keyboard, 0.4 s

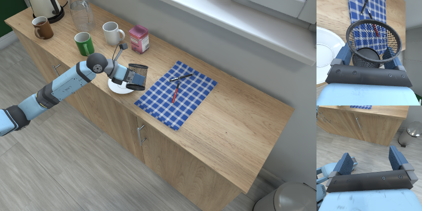R -120 525 -70, 24 56 79, 96 -2 -27, 94. L -103 715 632, 80 60 9, 47 -51 -72, 79. Camera 1557, -1 82 57, 100 2 0

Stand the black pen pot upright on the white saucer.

L> a38 f4 w34 i16 e1 l4 x8
